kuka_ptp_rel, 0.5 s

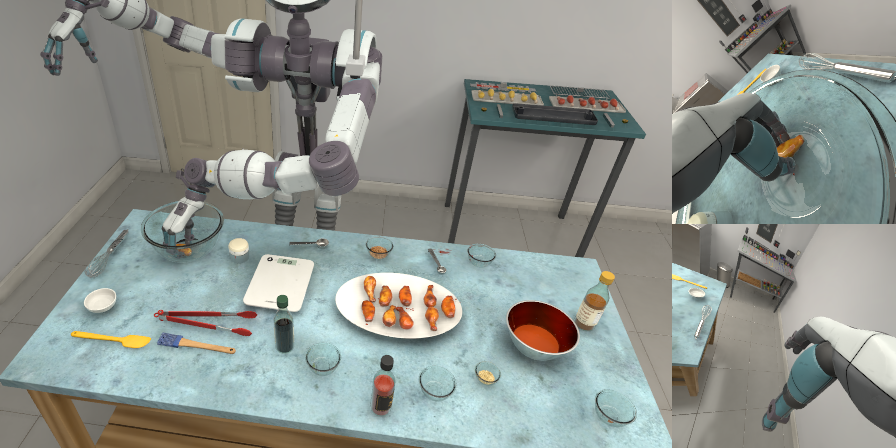R joints 111 131 -67 116 94 -86 5, 192 -740 449, 1 0 -100, 94 -34 1, 119, tips 21 -14 152, 30 130 154, 6 130 155. L joints 87 6 -106 104 36 -76 96, 528 -253 26, 0 0 -100, -96 27 0, 28, tips 22 -32 153, 30 -81 155, 6 -80 154. Torso joints 561. Base. Camera 1605 469 1060, -78 -16 -61, -22 97 3

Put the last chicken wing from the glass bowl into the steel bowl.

R: PTP_REL {A1 0.01, A2 0.05, A3 0.03, A4 0.06, A5 0.02, A6 -0.03, A7 0.00}
L: PTP_REL {A1 0.49, A2 0.21, A3 0.65, A4 0.63, A5 0.63, A6 -0.58, A7 -0.29}
L: GRIP(11.4)
L: SET_thumb({thumb_x 0.0, thumb_y -1.2, thumb_z -0.2})
L: SET_index({index_x 0.1, index_y 2.0, index_z -1.2})
L: SET_middle({middle_x -0.3, middle_y 3.1, middle_z -0.4})
